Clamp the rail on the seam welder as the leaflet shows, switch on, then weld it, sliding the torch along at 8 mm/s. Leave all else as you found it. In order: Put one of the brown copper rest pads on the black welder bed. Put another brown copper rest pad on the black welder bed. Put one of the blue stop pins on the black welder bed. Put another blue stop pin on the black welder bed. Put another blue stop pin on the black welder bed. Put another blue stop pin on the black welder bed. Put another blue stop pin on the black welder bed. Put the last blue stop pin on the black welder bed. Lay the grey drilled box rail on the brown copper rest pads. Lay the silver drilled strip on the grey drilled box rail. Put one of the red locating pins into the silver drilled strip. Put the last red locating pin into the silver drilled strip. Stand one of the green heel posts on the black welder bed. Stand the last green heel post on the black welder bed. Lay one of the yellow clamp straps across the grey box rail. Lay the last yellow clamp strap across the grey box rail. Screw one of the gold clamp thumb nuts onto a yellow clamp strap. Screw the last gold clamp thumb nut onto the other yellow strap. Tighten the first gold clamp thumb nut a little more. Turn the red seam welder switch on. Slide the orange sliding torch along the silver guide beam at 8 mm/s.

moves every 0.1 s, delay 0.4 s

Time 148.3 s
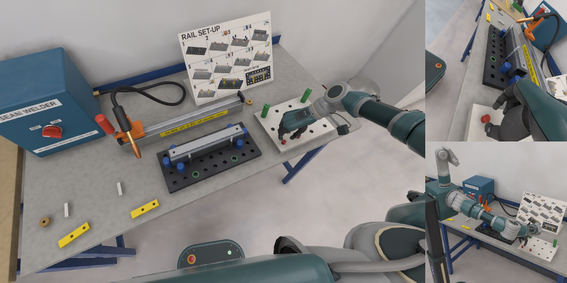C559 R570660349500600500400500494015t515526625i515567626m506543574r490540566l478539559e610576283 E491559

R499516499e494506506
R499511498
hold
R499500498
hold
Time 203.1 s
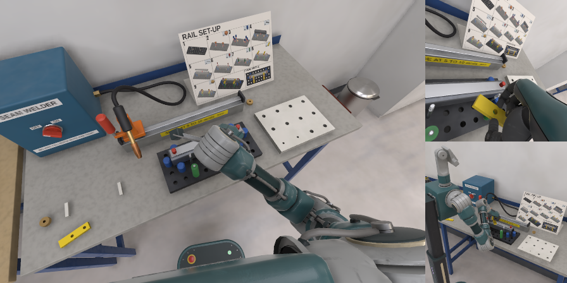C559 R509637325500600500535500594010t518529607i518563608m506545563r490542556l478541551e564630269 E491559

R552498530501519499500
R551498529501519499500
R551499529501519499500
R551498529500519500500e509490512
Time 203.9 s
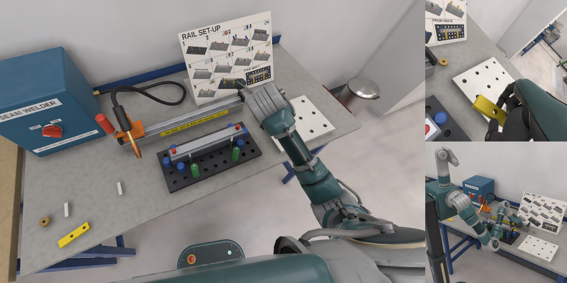C559 R551637350500600500578500563010t518529607i518563608m506545563r490542556l478541551e575625272 E491559

R515505508501506499500
R505503502
R500500500
R499499499500500500500
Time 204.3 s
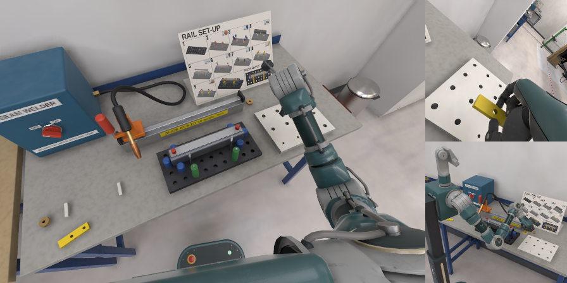C559 R569637360499600500590501543010t518529607i518563608m506545563r490542556l478541551e577621277 E491559

R499499499
hold
B498506500
B496517500
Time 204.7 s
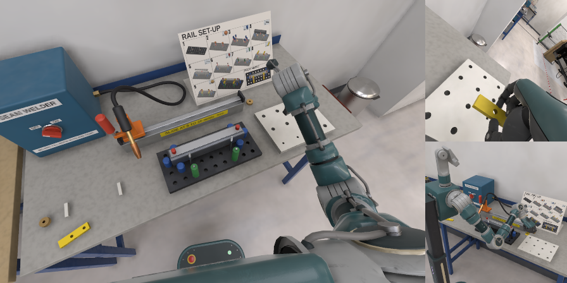C559 R572639362500600500592500540010t518529607i518563608m506545563r490542556l478541551e577620278 E491559

B492532500
B488544500
B485555500
B484562500
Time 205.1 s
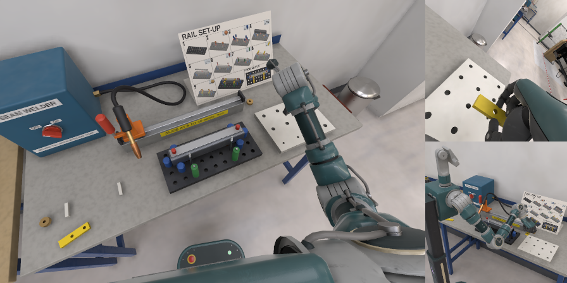C559 R572639362500600500592500540010t518529607i518563608m506545563r490542556l478541551e577620278 E491559

B483566500
B483565500
B484562500
B486555500
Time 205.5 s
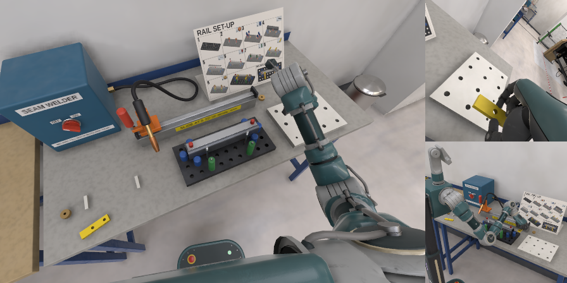C559 R571639361500600500592500540010t518529607i518563608m506545563r490542556l478541551e579620280 E491559

B488546500
B491535501
B494522500
hold
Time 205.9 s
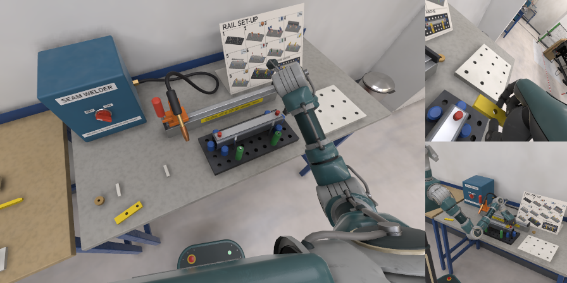C559 R572639362500600500592500540010t518529607i518563608m506545563r490542556l478541551e581620280 E491559

hold
Rt499514493i503484491r500501499
hold
hold
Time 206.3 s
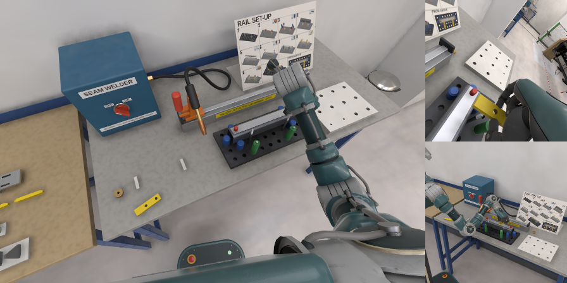C559 R573639362500600500592500540010t518529607i518563608m506545563r490542556l478541551e579620279 E491559

hold
hold
hold
hold
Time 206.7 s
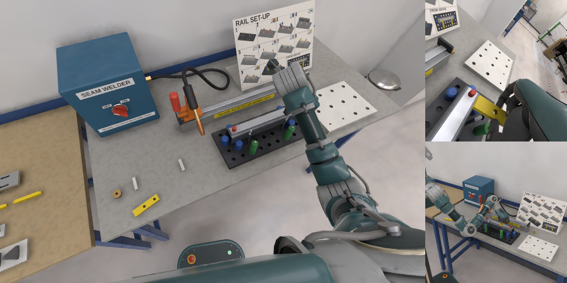C559 R572639362500600500592500540010t516529607i518563608m506545563r490543556l478541551e577620278 E491559

hold
R500496499
hold
R500505499
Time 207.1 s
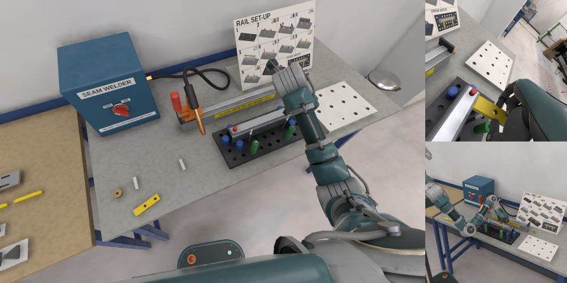C559 R572639362500600500592500540010t516529607i518563608m506545563r490543556l478541551e577620278 E491559

R499517499
R499521498500499500500
R499516498
R500509498
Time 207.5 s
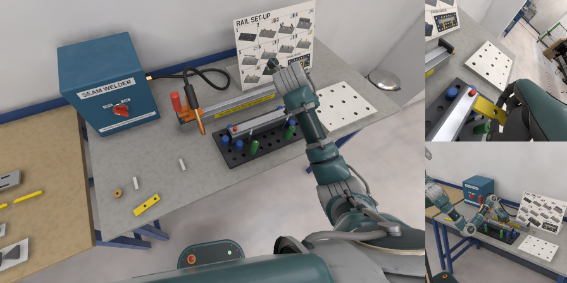C559 R572638362500600500592500540010t516529607i518563608m506545563r490543556l478541551e577620279 E491559

hold
R499499499
Rt502513493
hold
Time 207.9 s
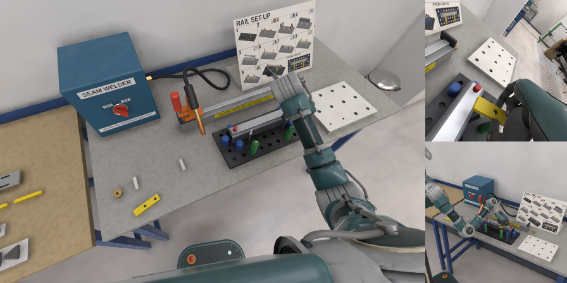C559 R572646362500600500591500541010t516529607i518563608m506545563r490543556l478541551e577622276 E491559

hold
hold
R500498499
hold
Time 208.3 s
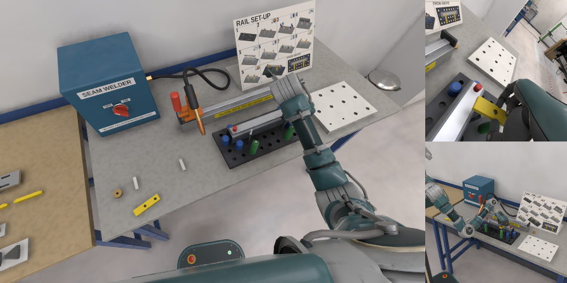C559 R572646362500600500591500541010t516529607i518563608m506545563r490543556l478541551e577622276 E491559

hold
hold
hold
R498500500501501500500
R497502502501502500500
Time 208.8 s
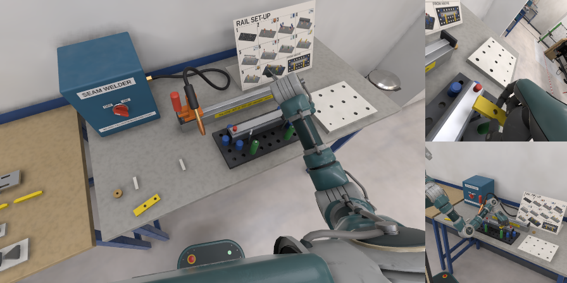C559 R572646362500600500591500541010t517529607i518563608m506545563r490543556l478541551e577622276 E491559

R497503502501502500500
R498503501
R499504500500501500500
R499504499
R499504499
R499504499
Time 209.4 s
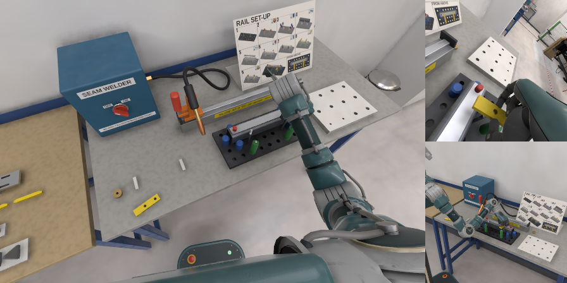C559 R572647363500600501592500539010t517529607i518563608m506545563r490543556l478541551e576622276 E491559

R499505499
R499505499
R499505498
R499504498
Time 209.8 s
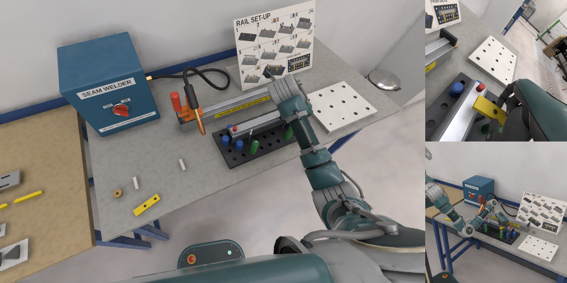C559 R572649363500600501592500538010t517529607i518563608m506545563r490543556l478541551e575623276 E491559

R499504499
R499504499
R499504499
R499505498
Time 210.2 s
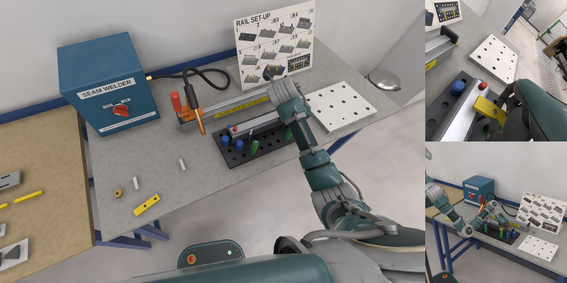C559 R572652363500600501592500538010t517529607i518563608m506545563r490543556l478541551e575623275 E491559

R499505499
R499504499
R499501499
hold
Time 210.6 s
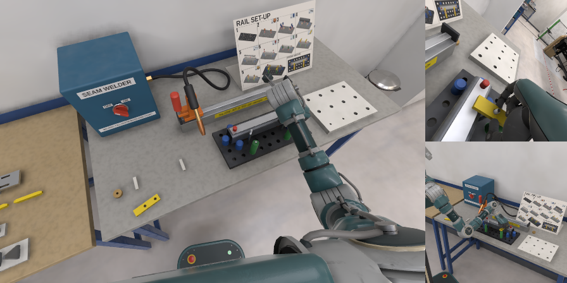C559 R572654363500600501592500538010t517529607i518563608m506545563r490543556l478541551e574624275 E491559

hold
Rt500507497i501491496
Rt499500500i500499500
R499499499t500499500i500501500
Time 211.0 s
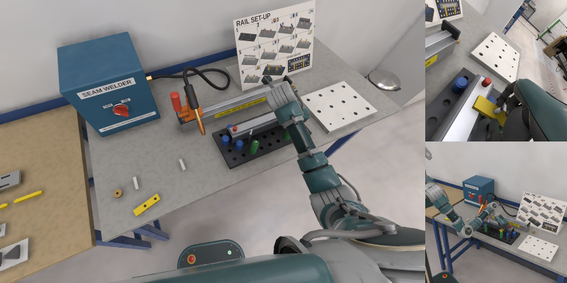C559 R572656363500600501592500538010t517529607i518563608m506545563r490543556l478541551e574624275 E491559

R499497499t500498500i500502500
R499491499t500497500i500502500
R498484498t500497500i500503500
R494474496501498499500t499493499i499508499m500499504r500498504l500500502e506495505
R486469491500495499500t500496499i499506499m500498507r500499504l500499503e507495503
R472476483500489500500m500499509r500498507l501498506
R458489476499483500500
R451499472499480500500m500501504r500500503l500500503
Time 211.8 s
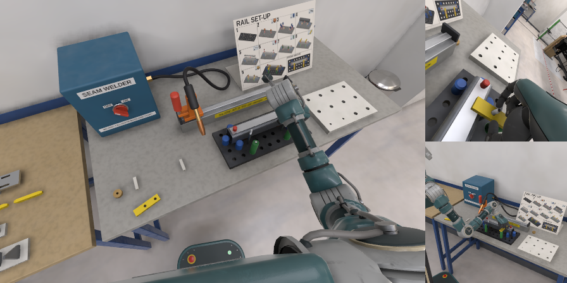C559 R571653363500600501592500538015t517525607i518566609m506545563r490543556l478541551e574624275 E491559

R449500471500480500500r500500502l500500502
R449501471500480500500m500500502r500500502e499506486
R450500471500480500500m500500501
R451500472499480500500r500500502l501500501
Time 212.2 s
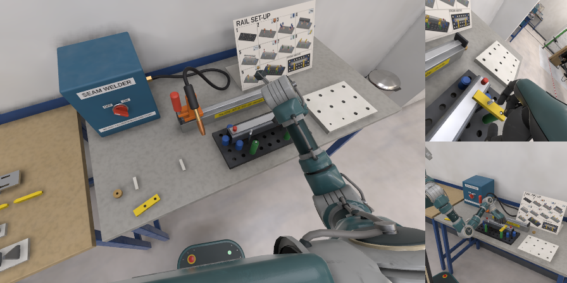C559 R562644357500600501586499551021t517521606i517572608m506543572r490540563l479539557e576624273 E491559

R450500472499480501500
R450500472499480500500
R450500471499480500500e493504496
R450501471500480500500e492504498
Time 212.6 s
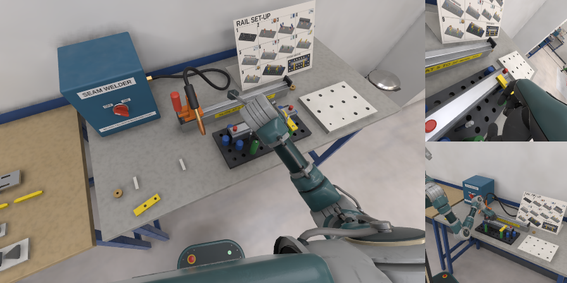C559 R542644347501600502569498572022t517521606i517572608m506543574r490541565l478539559e575626268 E491559

R450500472500480501500e489505499
R450500472499480501500e486506500
R450500472499480500500e484505502
R450500471500480500500e483505502
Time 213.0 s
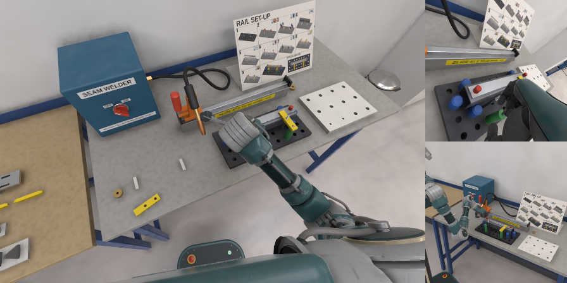C559 R523644336501600501547499588022t517521606i517572608m506544574r490541566l479539559e571629266 E491559

R450500471500480500500e481505503
R450500471499480500500e479504503
R450500472499480500500e478504504
R450500472500480501500e477503504
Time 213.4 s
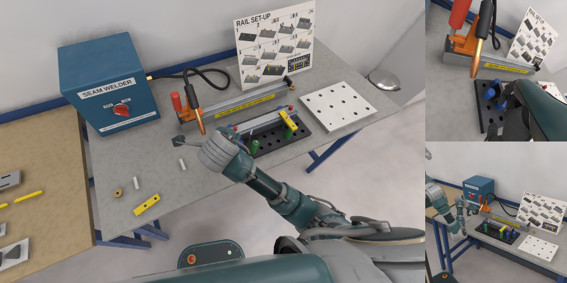C559 R503644325500600501520499598022t517521606i517572608m506544574r490541566l479539559e566631266 E491559

R450500472500480501500e476503505
R451500471499480500500
R450500471499480500500
R450500471500480500500
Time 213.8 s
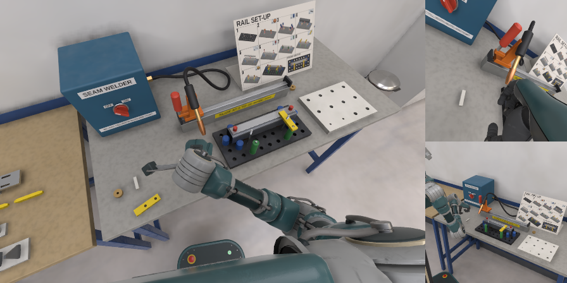C559 R483644314501600500493500600022t517521606i517572608m506544574r490541566l479539559e557633267 E491559

R451503472500480500500
R455511474500481500500e478499504
R460522477499484501500e485499501
R473535484499489501500e497501496
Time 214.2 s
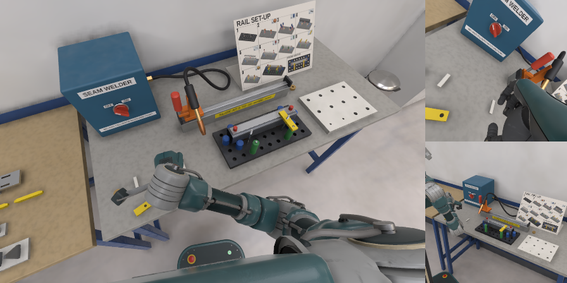C559 R464644303500600500466500594022t517521606i517572608m506544574r490541566l479539559e546634269 E491559

R485543490499494501500e506503492
R496548495e512504491
R499547498500499501500
R501539499
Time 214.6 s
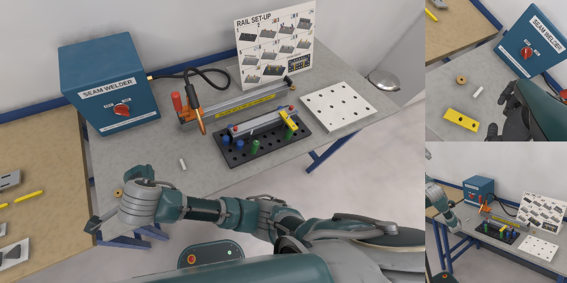C559 R446648293501600500443500582022t517521606i517572608m506544574r490541566l479539559e537633270 E491559

R501528500
R500514499
hold
hold
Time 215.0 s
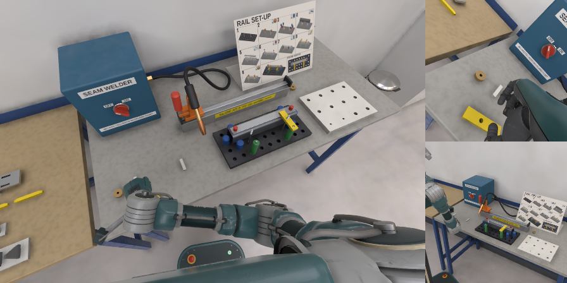C559 R442666290500600500438500579022t517521606i517572608m506544574r490541566l479539559e539635267 E491559

hold
R500501499
R501503499
R502505498
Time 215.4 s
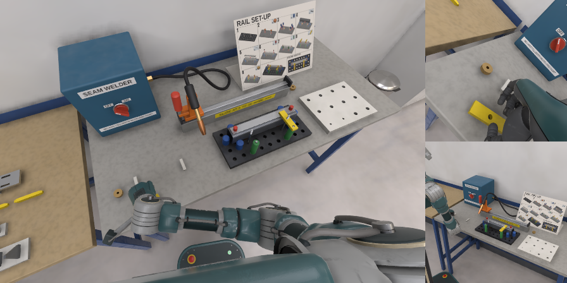C559 R442673290500600500438500579022t517521606i517572608m506544574r490541566l479539559e541635266 E491559

R503505497
R502506497
R501506498
R500506499
R500506499
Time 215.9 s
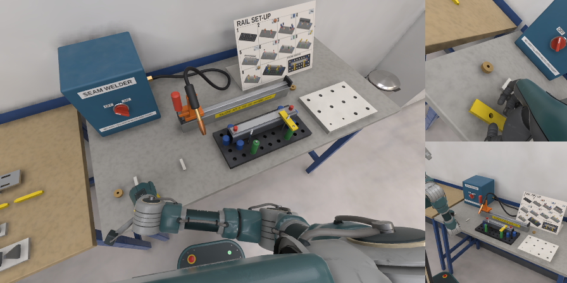C559 R443674290500600500438500579022t517521606i517572608m506544574r490541566l479539559e541635265 E491559

R500506499
R500506499
R500505499
R500499499
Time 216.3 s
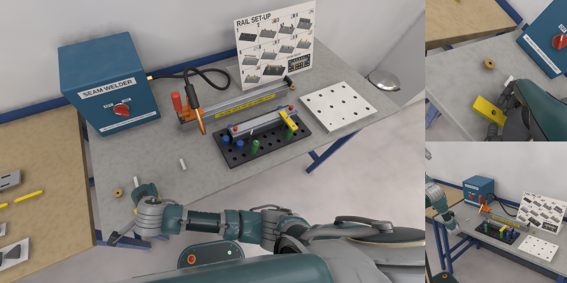C559 R443677290500600500438500579022t517521606i517572608m506544574r490541566l479539559e542635265 E491559

R500499498i500501501
hold
hold
R499500499
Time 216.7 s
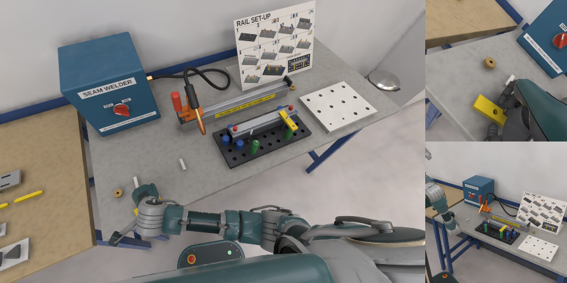C559 R443678290499600500438499579021t517521606i517572607m506544574r490541566l479539559e542636264 E491559

hold
Rt500503500i500497500
R499500498t500505500i500495500
hold
Ri500495500
Ri500495500
Rt501502500i501495500
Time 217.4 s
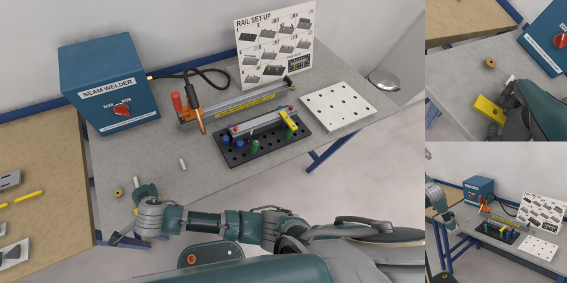C559 R443678290500600500438500579021t517522606i517572607m506544574r490541566l479539559e542636264 E491559

Rt501503500i501495500
Rt500504500i500501500
R500501498t500502499i500497499r500500499
Rt500507497i501491496m500500497r500500497l500500498
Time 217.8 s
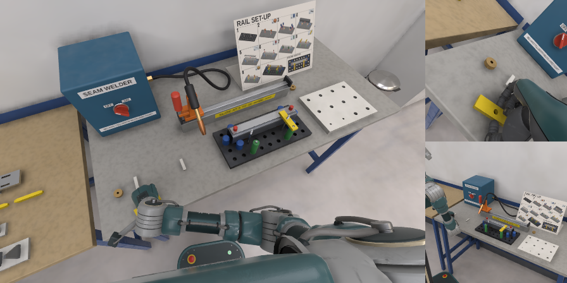C559 R443678289500600500438500579013t517527606i517565608m506544574r490541566l479539559e542636264 E491559

R500502499t501512494i503486492
Ri503486493m500500497r500500497l501500497
Rt502514494i503485493m500500497r500500497
R499502499t501514494m500500497r500500497l501500498
Rm500500497r500500497l500500498
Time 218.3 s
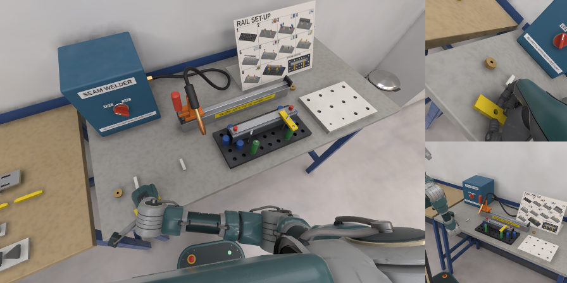C559 R443678289500600500438500579010t517529606i518564608m506544573r490541565l479539559e542636264 E491559

Rm500500497r500500497l500500498
hold
R499500499m500500497r500501497l500501498
R499497499
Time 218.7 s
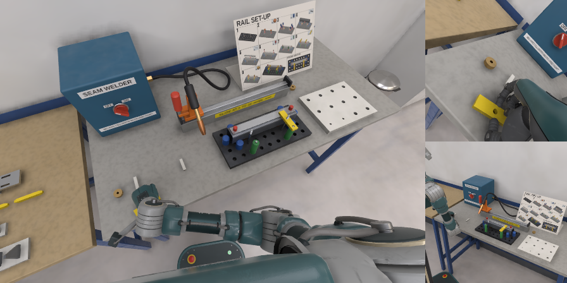C559 R443678289499600500438500579010t518529606i520563608m506544569r490540561l479539556e542636264 E491559

R499492499
R499479499i501484491m500501498r500501499l500501499
R498465499
R499452499
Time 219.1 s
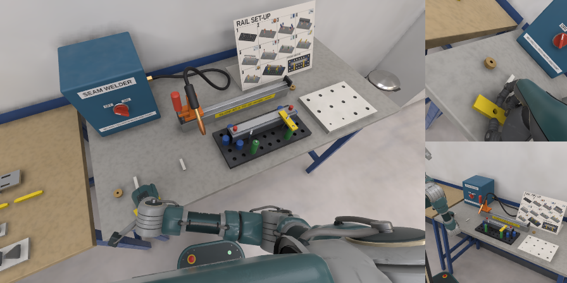C559 R443678289500600500438500579010t518529606i520564608m506544566r490540558l479540553e542636264 E491559

R501445500500501500500r499501499l500501499e488496511
R508445505500505499500e489496511
R518450512500511499500e492497508
R527464517500516499500e499500503
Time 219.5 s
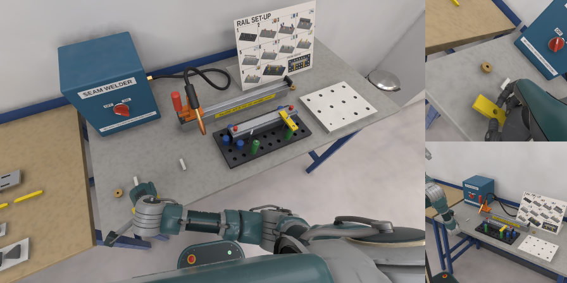C559 R443670289500600500438500579010t518529607i518563608m506545563r490542557l478541552e541635265 E491559

R533478519501519500500e507501500
R535490521501521500500e512502497
R536496521500521500500e514501495
R535499521500521499500e514501495
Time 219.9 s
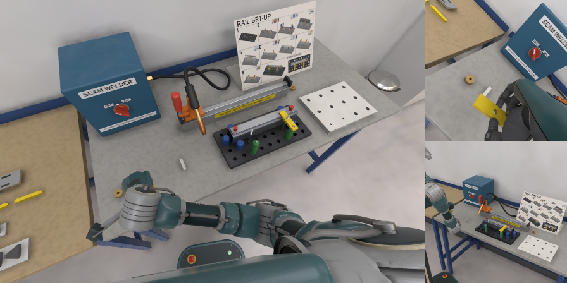C559 R447650292500600500444500583010t518529607i518563608m506545563r490542556l478542551e538634268 E491559

R535500521500521499500e513500496
R535499521501521499500
R535499521501520500500
R535499521501520500500
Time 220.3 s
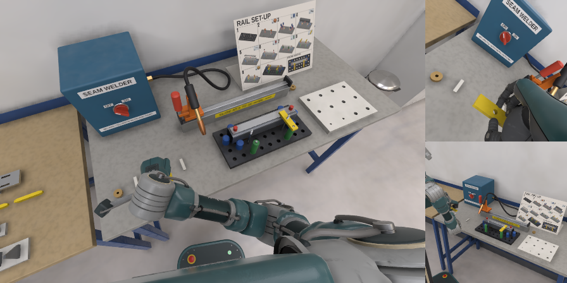C559 R460644300499600500468500595010t518529607i518563608m506545563r490542556l478542551e542635267 E491559

R534499521500520499500
R534499521500521499500
R534499521500521499500e508499502
R534499521501520500500e509499503
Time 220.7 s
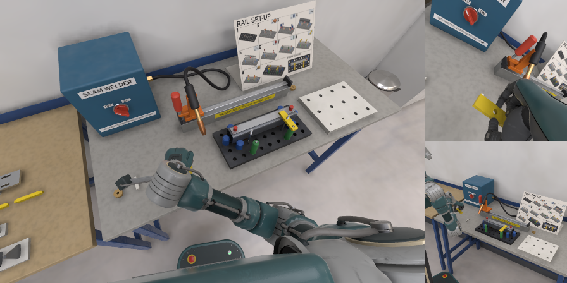C559 R474644309499600500496500600010t518529607i518563608m506545563r490542556l478542551e547635265 E491559

R535499522501520499500e507499503
R535499521501520499500
R534498521500521500500e497501497
R533498521500520500500e489503492
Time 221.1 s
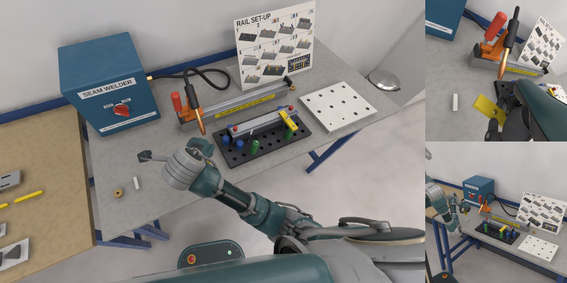C559 R488644317500600500524500597010t518529607i518563608m506545563r490542556l478542551e550635264 E491559

R533499521500520499500e484504491
R534499520501520499500e484503494
R535499520501521499500e484502499
R535499521501521500500e484501503
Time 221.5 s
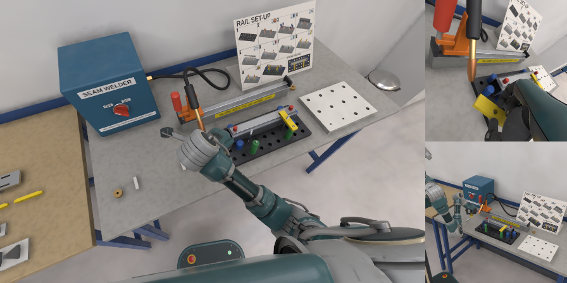C559 R502644326500600500550500587010t518529607i518563608m506545563r490542556l478542551e552635264 E491559

R534499522501520500500e485499508
R534498522501520499500e486497512
R534498521500520499500e487496515
R527502516500516499500e491496512
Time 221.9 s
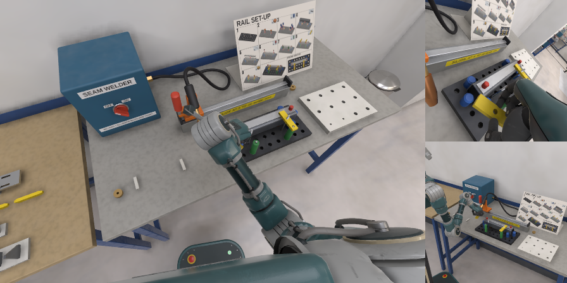C559 R517644335500600500572500569010t518529607i518563608m506545563r490542556l478542551e546636262 E491559

R516509509501510499500
R506510503501504499500
hold
hold
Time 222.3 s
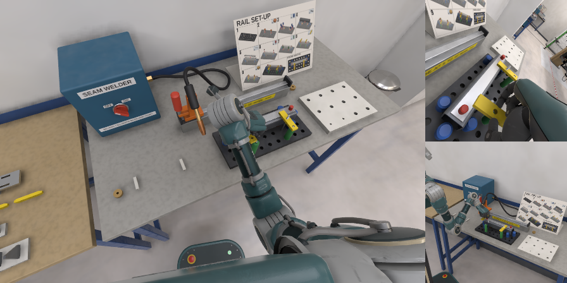C559 R531644344500600500589500546010t518529607i518563608m506545563r490542556l478542551e540635266 E491559

R499499499t499514493r500501500
R500500500500498500500
R500500500500495501500
R501501499501494502500
